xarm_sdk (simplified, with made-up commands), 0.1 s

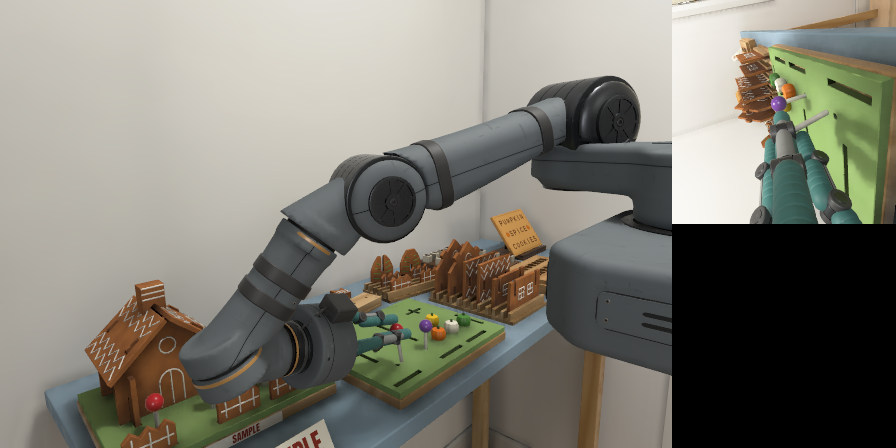R 410 76 85, 4 -97 -24, -52 18 -83, 20. Base. Camera -9 572 381, 72 -66 -19, -68 -73 -4
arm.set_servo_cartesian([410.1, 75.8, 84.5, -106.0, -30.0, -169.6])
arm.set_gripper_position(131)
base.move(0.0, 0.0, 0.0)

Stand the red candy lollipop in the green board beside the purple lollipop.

arm.set_servo_cartesian([410.7, 75.9, 84.5, -106.0, -30.1, -172.8])
arm.set_gripper_position(93)
base.move(0.1, 0.0, 0.0)
